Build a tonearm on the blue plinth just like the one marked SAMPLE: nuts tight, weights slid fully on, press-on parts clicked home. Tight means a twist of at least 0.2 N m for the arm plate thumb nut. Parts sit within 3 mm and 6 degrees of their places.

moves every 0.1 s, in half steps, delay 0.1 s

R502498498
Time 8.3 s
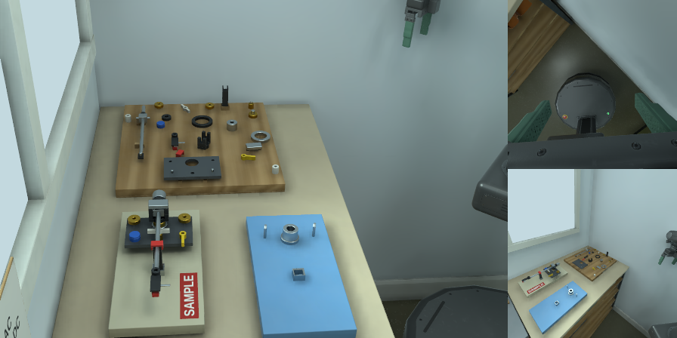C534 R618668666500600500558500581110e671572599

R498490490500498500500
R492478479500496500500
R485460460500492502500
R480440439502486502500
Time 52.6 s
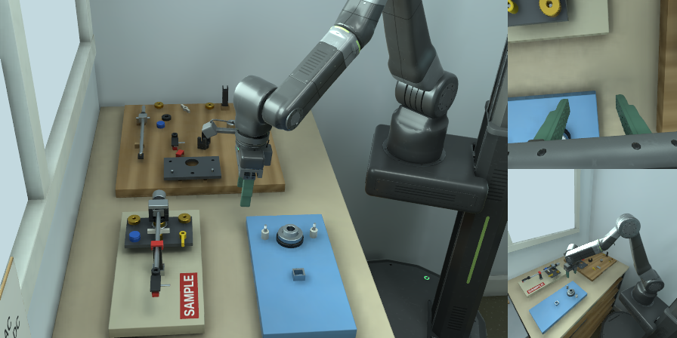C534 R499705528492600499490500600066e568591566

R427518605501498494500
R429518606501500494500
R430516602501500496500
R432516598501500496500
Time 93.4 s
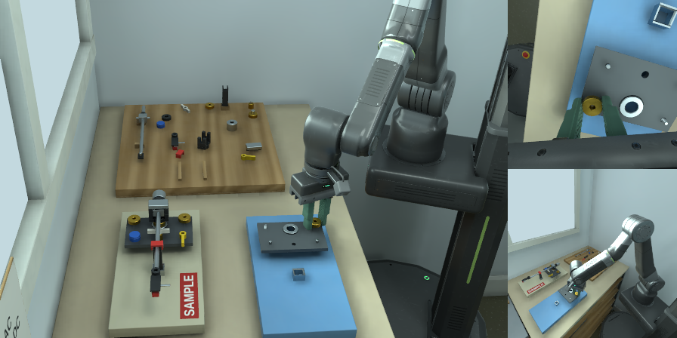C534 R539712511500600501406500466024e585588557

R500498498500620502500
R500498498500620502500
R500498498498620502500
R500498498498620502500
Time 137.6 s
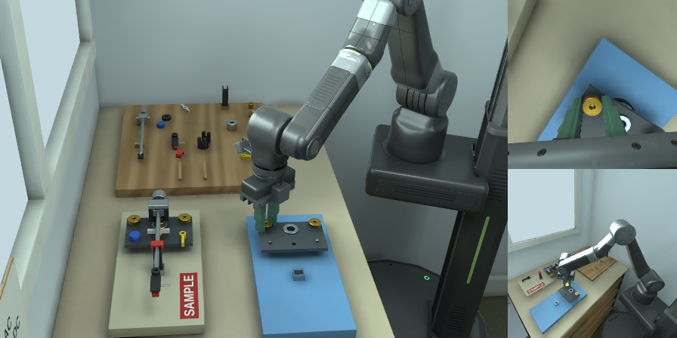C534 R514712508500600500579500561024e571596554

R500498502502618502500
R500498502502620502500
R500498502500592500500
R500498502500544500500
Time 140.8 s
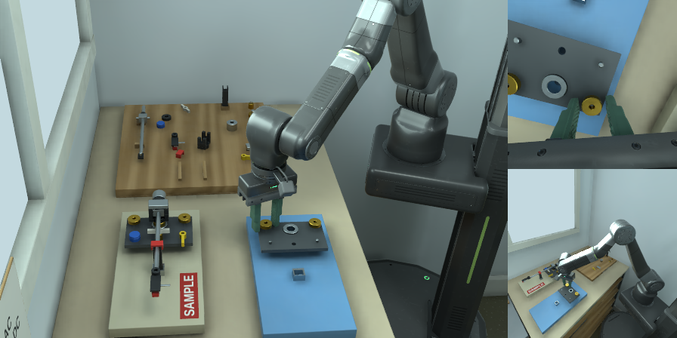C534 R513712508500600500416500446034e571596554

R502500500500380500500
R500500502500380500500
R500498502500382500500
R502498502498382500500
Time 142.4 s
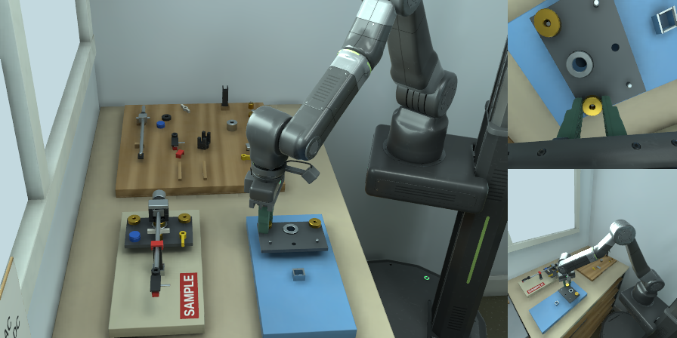C534 R513712508500600500463500407024e571596554

R500498500500620500500
R500498500500618500500
R500498500500618500500
R500498500500618500500
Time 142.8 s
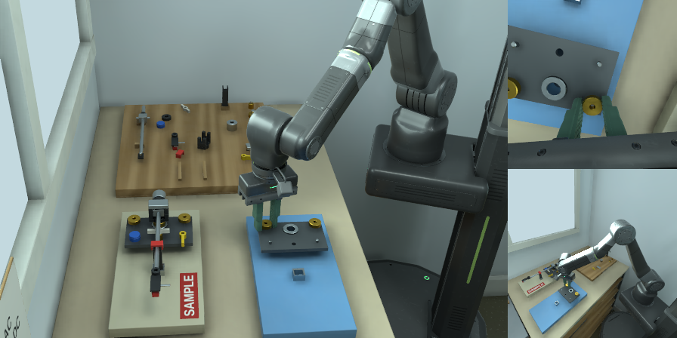C534 R513712508500600500404500470024e571596554

R500498500500618502500
R500498500500618502500
R498498500500618502500
R498498500500620500500
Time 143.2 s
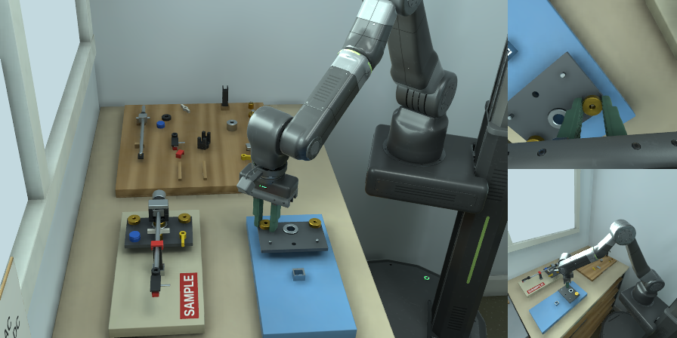C534 R514712508500600500417500555024e571596554

R498498502500620500500
R498498502500618502500
R498498502502618502500
R498498502502618502500
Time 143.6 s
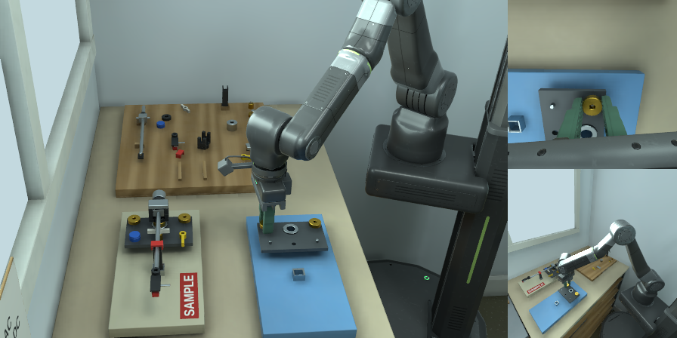C534 R514712508501600500491500600024e571597554

R498498502500618502500
R498498502500618502500
R498498502500620502500
R500498502500620502500
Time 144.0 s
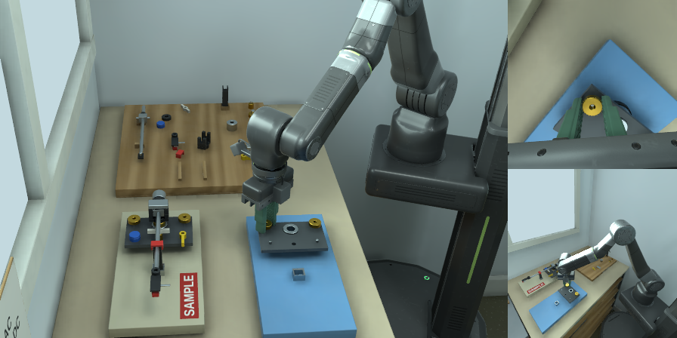C534 R514712508501600500579499561024e571597554

R500498502500618502500
R500498502500618502500
R500498502502610502500
R500498502502570502500
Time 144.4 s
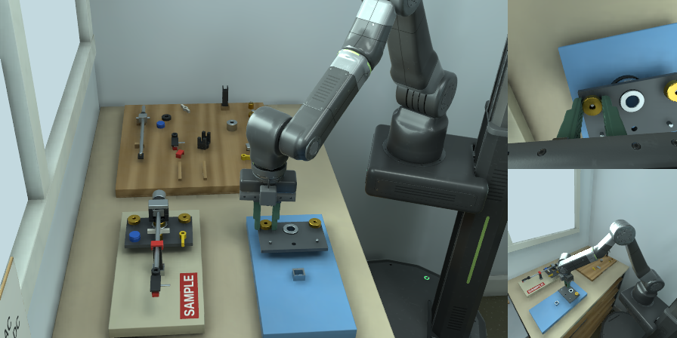C534 R513712508501600500599499488024e571597554

hold
R500500502500506500500
hold
R500500502500502500510
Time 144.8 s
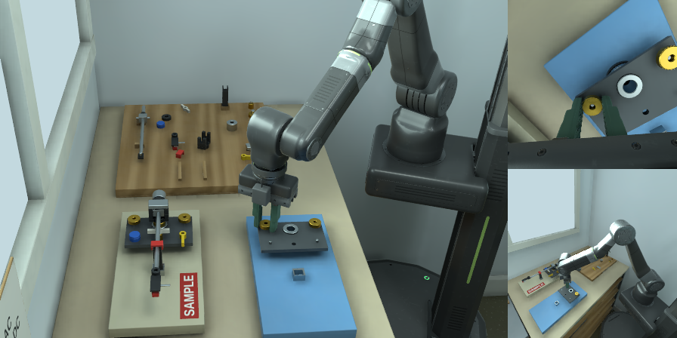C534 R513712508500600500591500458025e571597554

hold
hold
hold
hold
hold
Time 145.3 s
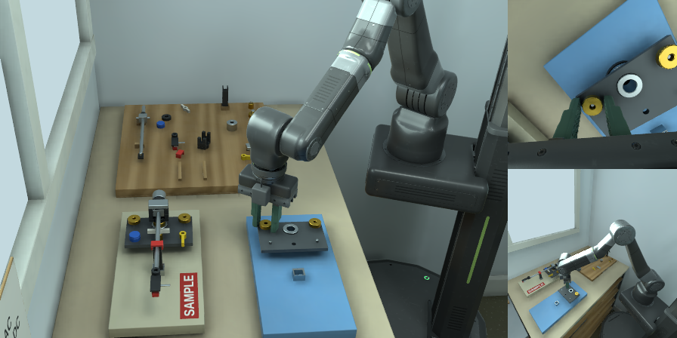C534 R513712508500600500591500458035e571597554

R502498502498492500500
R502498502498454500500
R502498502500414500500
R502498500500396500500
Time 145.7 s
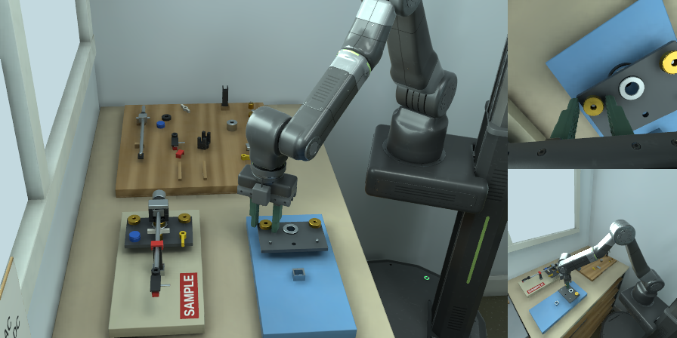C534 R513712508500600500596500471035e571597554

R502498500500394500500
R502498502500394500500
R502498502500394500500
R502498502500392500500
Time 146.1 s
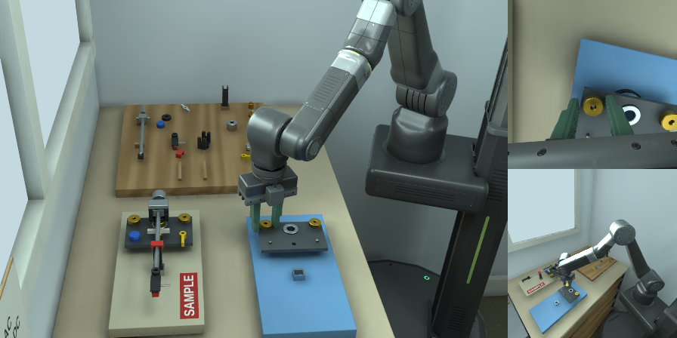C534 R513712508500600500588500548035e571597554

R502500502500392500500
R502500502500394500500
R500498500500394498500
R500498500500392498500
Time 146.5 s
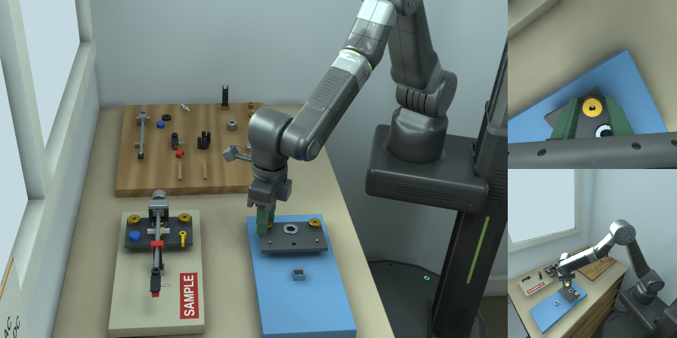C534 R513712508500600500517500599035e571597554

R502498502500400500466
R502498502500438500500
R502498502500478500500
hold
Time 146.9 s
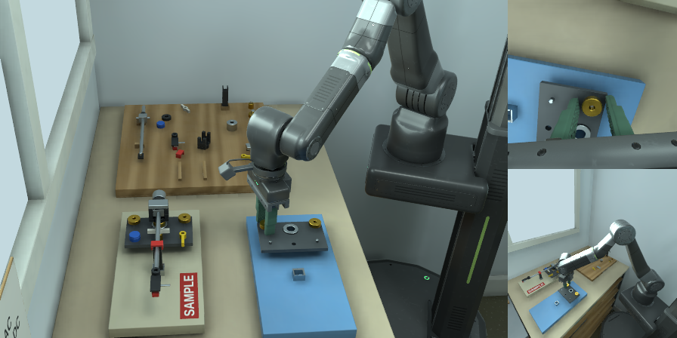C534 R513712508500600500461500592035e571597554

hold
hold
R502498502500506500500
R502498502500530500500
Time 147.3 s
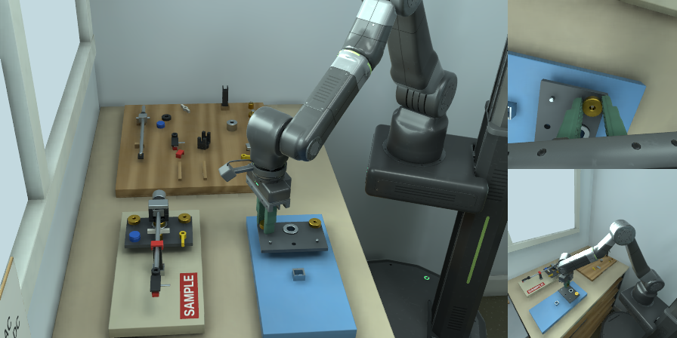C534 R513712508500600500459500591025e571597554

R500498502500556500500
R500498502500568500500
R502498502500566502500
R502498502500542502500
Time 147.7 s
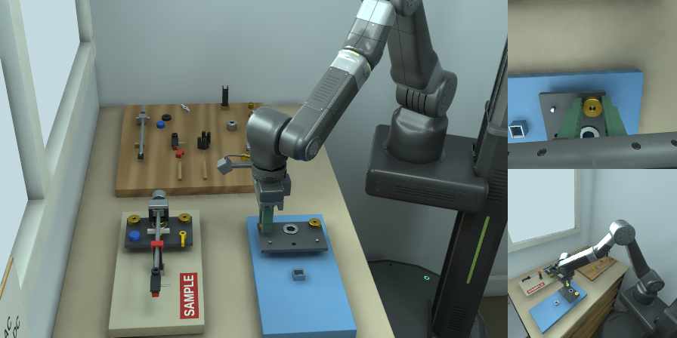C534 R513712508500600500499500600024e571596554

hold
hold
hold
R502498502500546500500
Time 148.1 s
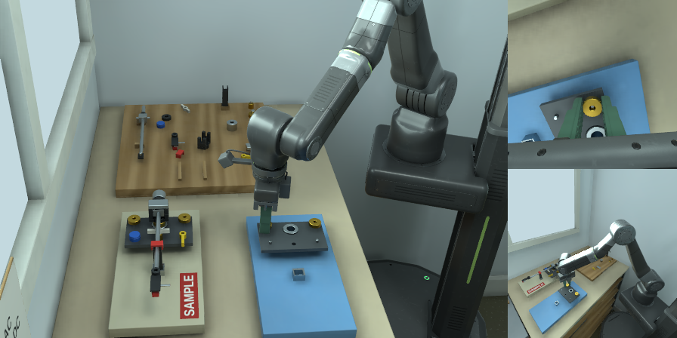C534 R513712508500600500510500599023e571596554

R502498502500582500500
R502498500500562500500
hold
hold
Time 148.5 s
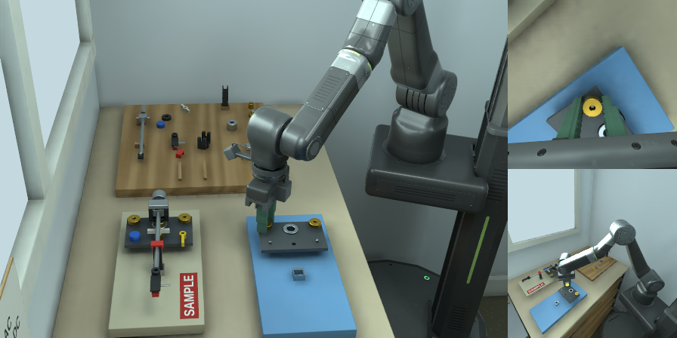C534 R513712508500600500546500589025e571596554

hold
R500500502
R500500502500508500500
R500500502500544500500
R500500500500578500500
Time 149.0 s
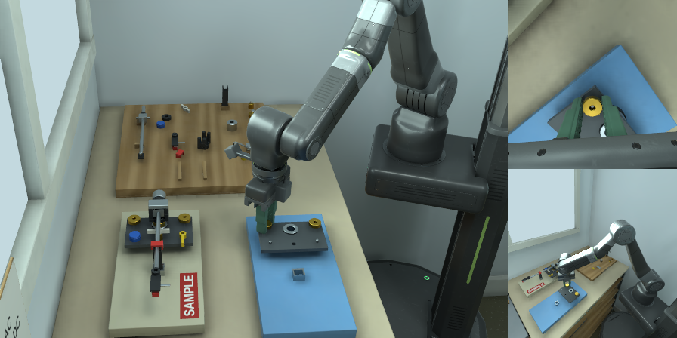C534 R513712508500600500549500587025e571597554

R502500500500558500500
R500498500500522502500
R500498500
hold
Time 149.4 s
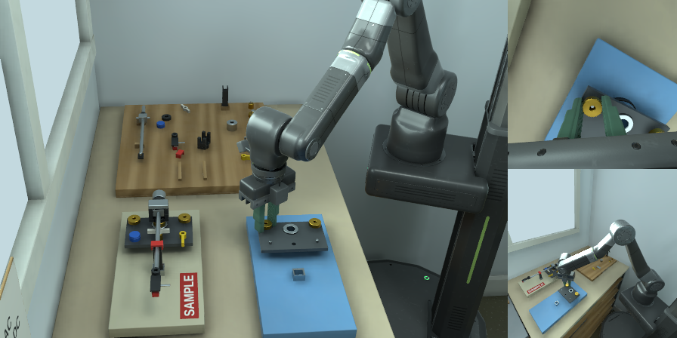C534 R513712508500600501578499562024e571597554

R500498500498498500513
hold
hold
hold
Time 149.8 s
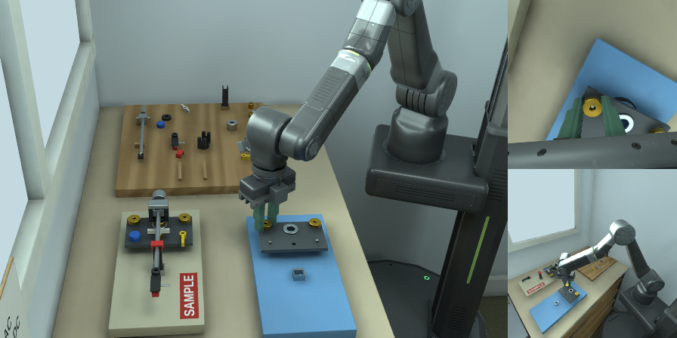C534 R513712508500600500578499562025e571597554

R502496502
R501478504
R500458508500498500500
R497452532500490500500
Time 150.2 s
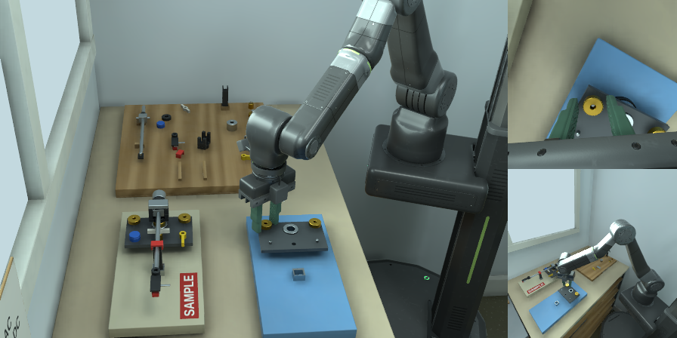C534 R513710508500600500578500563036e571596554

R493460560500482500492
R487486589500474500500
R483510611500468500500
R480522623500466500500
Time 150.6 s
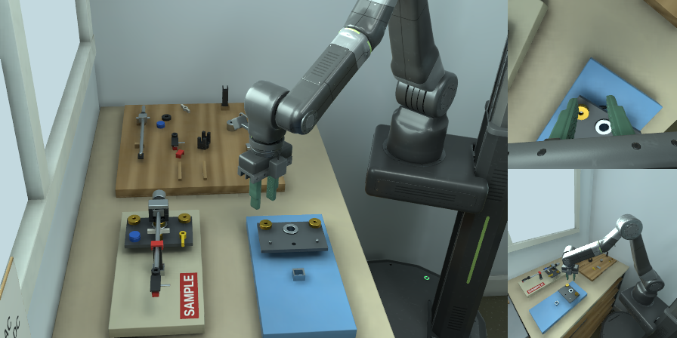C534 R511703520500600500569500572035e573590563

R480522625500466500500
R482522625502464500500
R482520625502464500500
R482522623500464500500
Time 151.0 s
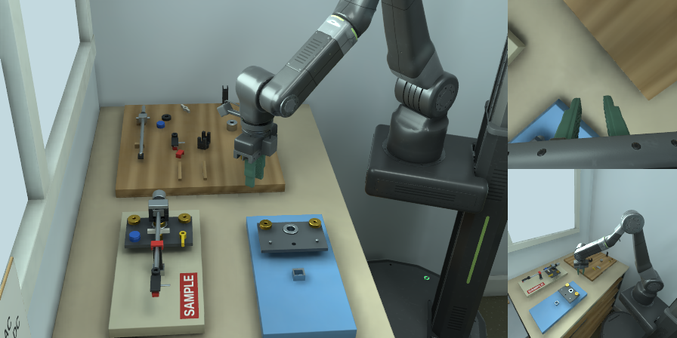C534 R507708547500600500548500588028e569587574

R482522623500464500500
R483522619502466500500
R483518609502470500500
R489514583500476500500
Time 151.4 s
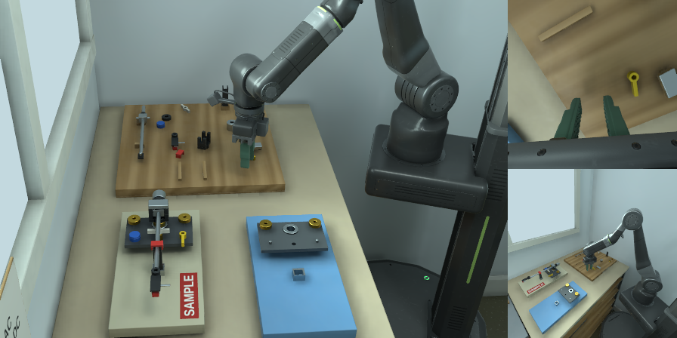C534 R503714576500600500521500598028e563586587

R493508554500484500500
R499504526502492500500
hold
hold
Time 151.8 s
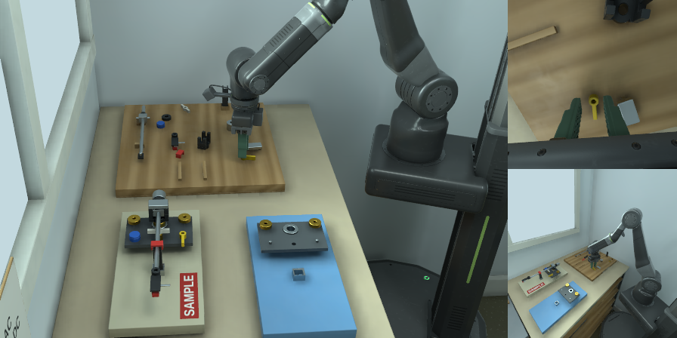C534 R501715586501600500511500599028e561586590

hold
hold
hold
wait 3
R504508501
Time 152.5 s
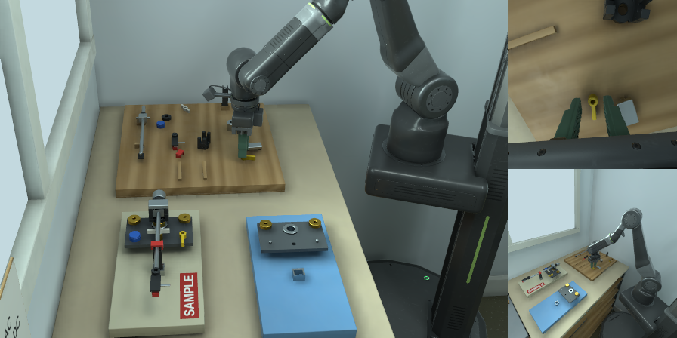C534 R501716586500600500511500599028e561587590

R504516503500502500500
R504518503
R504514503
R502506500
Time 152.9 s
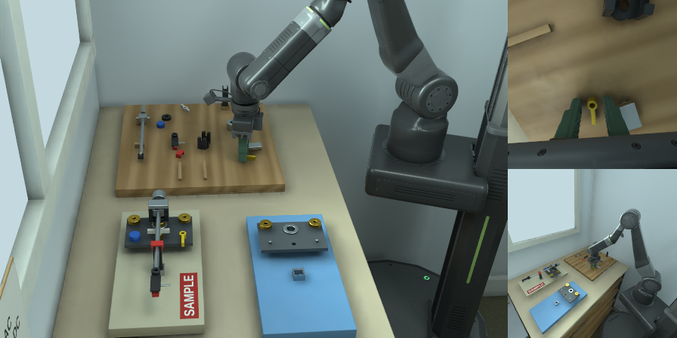C534 R501719586501600500512500599028e559588589

hold
R502498500500500502472
hold
hold
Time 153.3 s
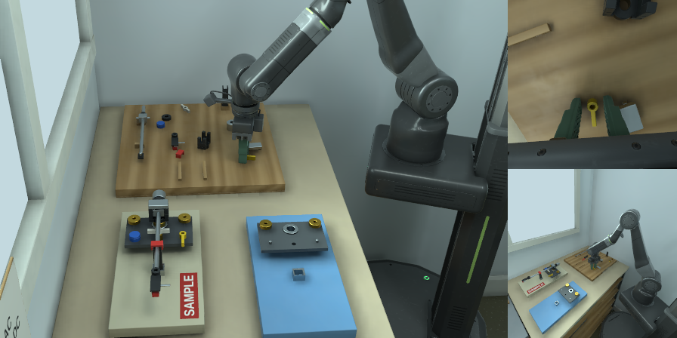C534 R501719586500600500512500599028e559588589

hold
hold
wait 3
R505478495500502500500
R509460486500508500500
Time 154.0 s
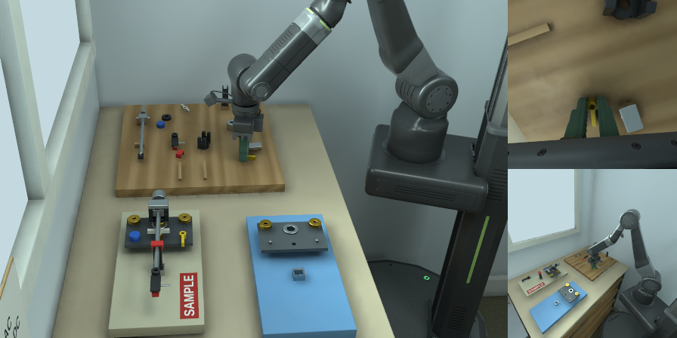C534 R501719586500600500512500599013e559588589

R522460456500520500500
R534474425500532500500
R543480403500542500500
R549484392500548500500
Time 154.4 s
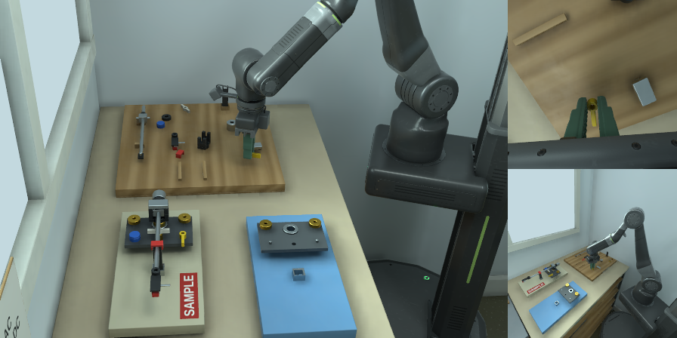C534 R505712577500600500526500597013e566584586

R552486388498550500500
R552486388498550502500
R550486388498550500500
R550486388498550500500
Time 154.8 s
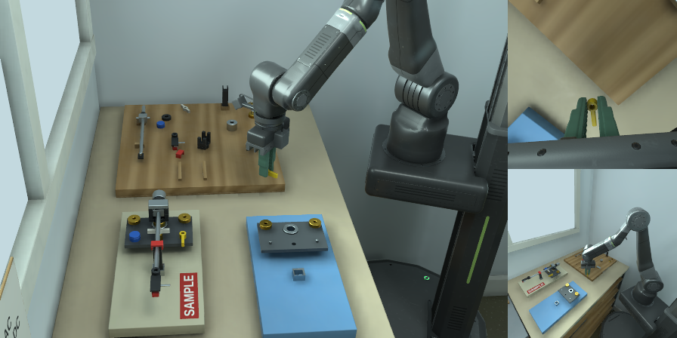C534 R516709552500600501559500581013e574583577

R550486388498550500500
R550484388498550500500
R550486388498552500500
R550486388500550500500
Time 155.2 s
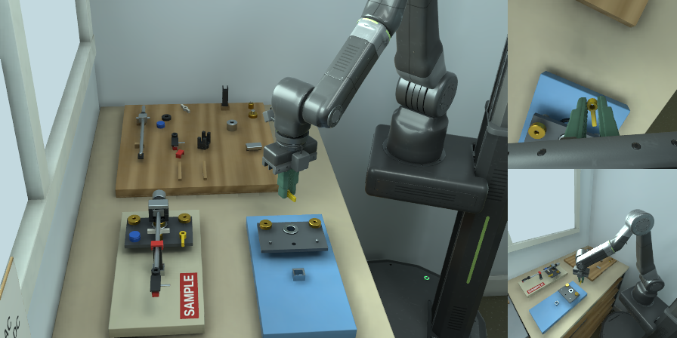C534 R528706524500600500587500549013e582585565

R547488391500548500500
R543488401498546500500
R534490425498534500500
R522492452498522500500
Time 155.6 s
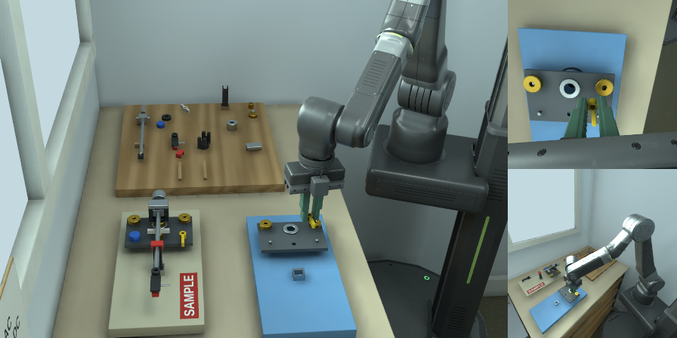C534 R537704504500600501598500519013e586588557

R511496478498512500500
hold
hold
hold
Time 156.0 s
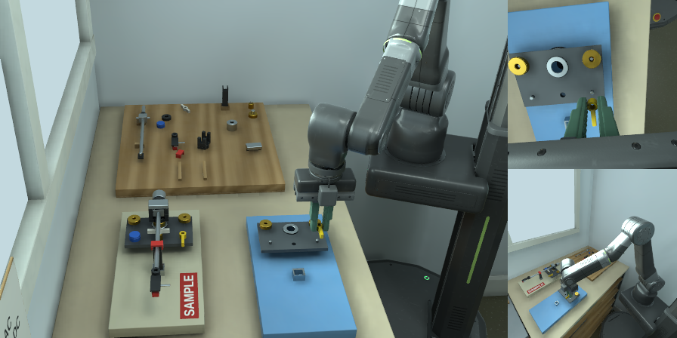C534 R540703497500600500600500509013e587589555

hold
R500500502
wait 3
R499516504
R501530504500502500500
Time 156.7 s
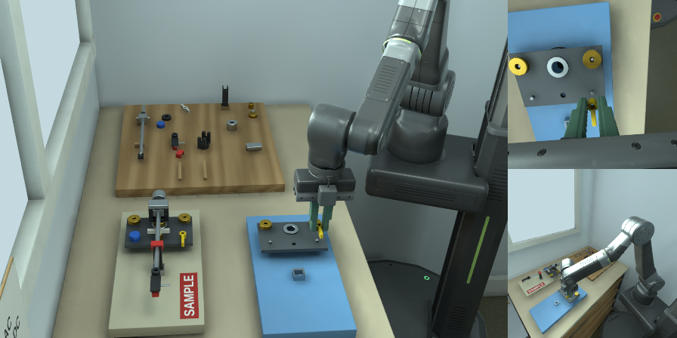C534 R539703497500600500600500509013e587589554

R502532502
R502524502
R500518502
R500516502
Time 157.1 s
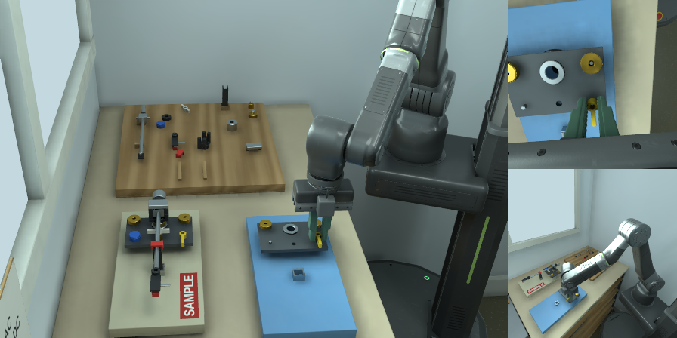C534 R540710497500600500600500508013e586591552

R502514502
R502514502
R502516502
R500522502
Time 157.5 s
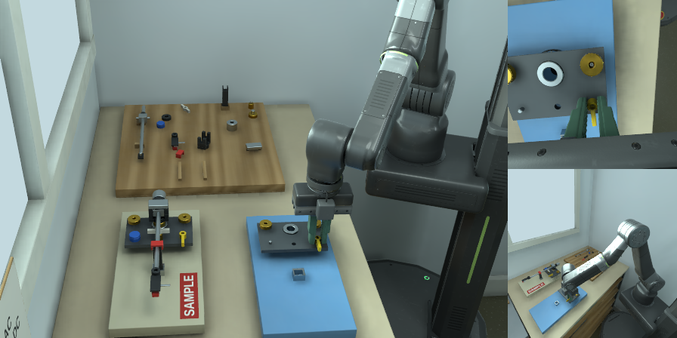C534 R540712497500600500600500508013e585592550

R500520502
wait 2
R500510502
R500504502
R500498502
